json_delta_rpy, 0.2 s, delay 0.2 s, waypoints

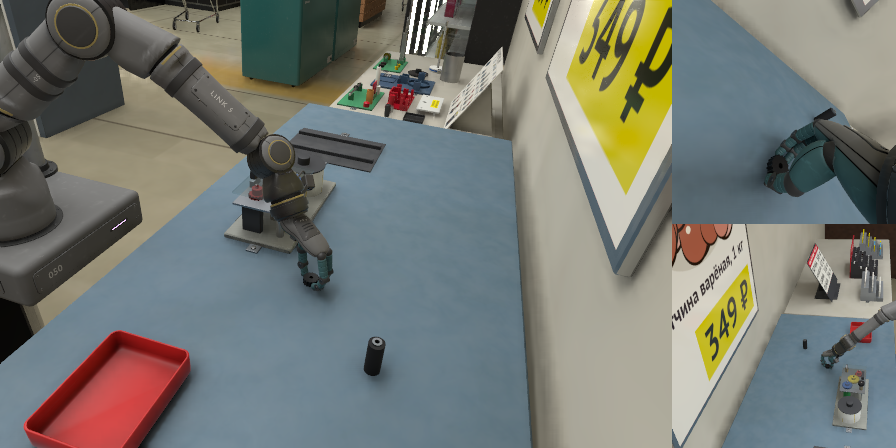R 582 101 16, 0 0 -100, 87 -50 0, 24, tips 12 21 105, 18 57 106, 3 58 105. Base. Camera 759 -486 528, -20 81 -55, 95 29 9

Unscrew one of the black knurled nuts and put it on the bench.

{"arm": {"position": {"x": -0.7, "y": 0.2, "z": 0.9}, "grip": 0.47, "thumb": {"thumb_x": -0.1, "thumb_y": -7.9, "thumb_z": 0.0}, "index": {"index_x": 0.0, "index_y": 8.7, "index_z": 0.0}, "middle": {"middle_x": 0.0, "middle_y": 8.1, "middle_z": 0.0}}, "base": {"forward": -0.1, "left": -0.1, "turn_left": 0.0}}
